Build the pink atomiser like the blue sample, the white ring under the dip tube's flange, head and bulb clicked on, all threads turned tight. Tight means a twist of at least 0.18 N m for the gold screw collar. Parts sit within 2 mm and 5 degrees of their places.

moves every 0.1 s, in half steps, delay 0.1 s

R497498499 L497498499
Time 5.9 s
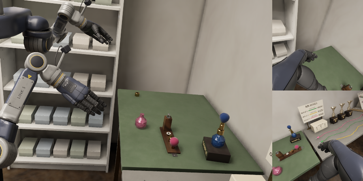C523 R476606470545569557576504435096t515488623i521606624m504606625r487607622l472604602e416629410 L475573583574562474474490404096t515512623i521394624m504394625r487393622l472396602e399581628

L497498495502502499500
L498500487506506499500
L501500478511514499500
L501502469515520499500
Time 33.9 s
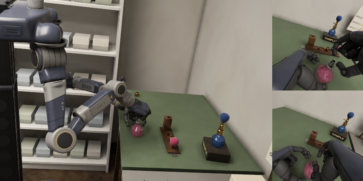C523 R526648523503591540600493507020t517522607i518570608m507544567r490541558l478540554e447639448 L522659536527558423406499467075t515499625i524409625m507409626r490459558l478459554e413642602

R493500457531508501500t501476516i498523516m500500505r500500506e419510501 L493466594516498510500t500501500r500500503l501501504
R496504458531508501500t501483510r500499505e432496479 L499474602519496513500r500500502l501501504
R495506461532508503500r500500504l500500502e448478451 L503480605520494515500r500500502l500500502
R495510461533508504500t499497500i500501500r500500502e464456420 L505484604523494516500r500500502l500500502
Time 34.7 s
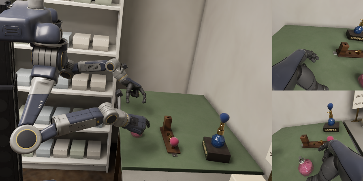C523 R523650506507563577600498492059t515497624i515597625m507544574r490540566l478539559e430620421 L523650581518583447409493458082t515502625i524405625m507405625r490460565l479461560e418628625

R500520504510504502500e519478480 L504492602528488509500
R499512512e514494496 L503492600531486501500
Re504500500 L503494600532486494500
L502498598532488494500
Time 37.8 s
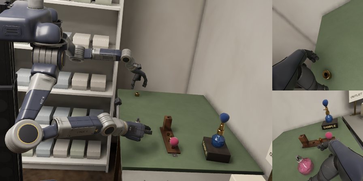C523 R524655508508557582600500490096t515492624i523602625m506605625r490540566l478539559e432618419 L527657646500600500420500439080t515501625i524407625m507406625r490460566l479461560e427611638

R503528543t500506501i500495500m500495500e511542537 L496538500t500490500i500513500m500512500e496510495
R503530545e512540539 L496536497t500490500i500505500m500505500
R503528543t500507501i500496500m500499500r500500499 L497528499i500505500m500505500
R501524535t500501500i500498500m500497500r500500501 L497520499t500497500m500504500
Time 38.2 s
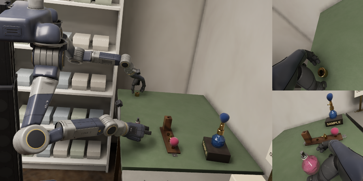C523 R525661518508557582600500490081t515500625i523595625m506597625r490540566l478539559e435626426 L526665646500600500420499439053t515488625i524420625m507419625r490460566l479461560e426613636

R501518526t500502500m500498500r499500500 L497514499t500498500
R500512518t500498499m500498500r500500501 L497510499t500495499i500503500m500503499r500500499l500500499
R500510513 L499508498t500498500i500500501m500501500r499500500l501500500
L499504498i500499500r499500500
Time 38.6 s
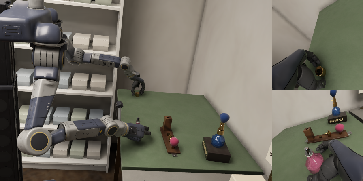C523 R525665523508557582600500490077t515502625i523593625m506594625r490540566l478539559e435632433 L526669646500600500421499439044t515483624i524424625m507423625r490460566l479461559e426615635

Li500499500r500500501
R497498499
hold
Rt500506500i500496500m500496500 Lt500495500i500504500m500504500
Rt500507500i500495500m500495500 Lt500487500i500512500m500512500
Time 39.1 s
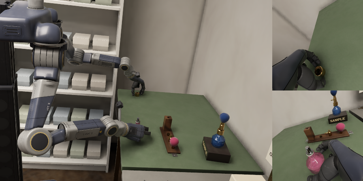C523 R525666524508557582600500490076t515501624i523592625m506593625r490540566l478539559e435633434 L526669646500600500420500439044t515483625i524423625m507424625r490460566l479461560e426615635

Rm500495500 Li500512500m500512500
Rt500506500i500495500m500495500 Lt500495499i500502499m500502499r500500499
Rt500506500i500495500m500495500 Lt501486496i499507498m499507497r500500497l500500498
Rm500495500 Lt502476492i499511497m499511496l500500497
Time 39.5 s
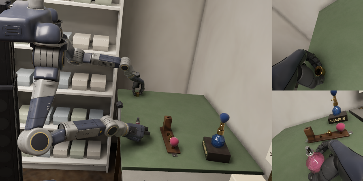C523 R525666524508557582600500490062t515509624i523586625m506586625r490540566l478539559e435633434 L526669646500600500420500439025t516472624i524432625m506432625r490460565l479461559e426615635

Rt500505500i501495500m500495500 Lt503471489i498515496m499515495r500500497
Rt499504500i501495500m500495500 Li498514496m500514495r500500497l501500497
Rt500499500i500495500m500495500 Lt503472489i498515495m500514494r500500497
Rt500505500i499498500m500497499 Lt502474490r500500497l501499498
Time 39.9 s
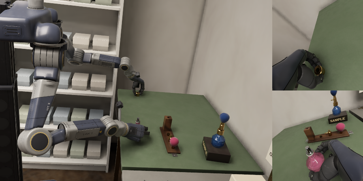C523 R525666524508557582600500490055t515511624i524582626m506582626r490540566l478539559e435633434 L526669646500600500420500439021t516470624i524434625m506434625r490460562l479461556e426615635

Rt501519498i499493499m500493498r500500497l501500498 Lt502475491i498514496m500513495r500500497l500500498
Rt502532494i499488498m500488497 Lt502477492i498512497m500512496l500500498
Rt502533493i499485498m500486497r500500497l501500497 L497496499t502480493i498511497m500511496r500499497l500500498
R499500498t502533492i499483498m500484496r500500497 L498482496502502499500t502482494i498510497m499510496l500499498
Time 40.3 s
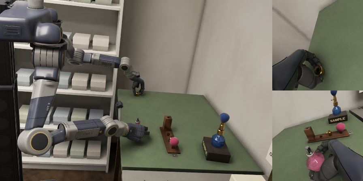C523 R525666524508557582600500490052t516514624i524581625m506581625r490540564l479539557e435633434 L526669646500600500420500439021t515470624i525434625m507434625r490460559l479461553e426615635

R499502498r500500497l501500498 L498468487501502497500t502484495i498509497m499509496
Rr500500497l500500498 L497460461503502492500t502486496i498508498m499508497r499499499l500499499
R499504498r500500497l500500498 L495458434506504488500i498507498l500499499e488510497
L495462414509506481500t502484496i499508498r499499499e480520490
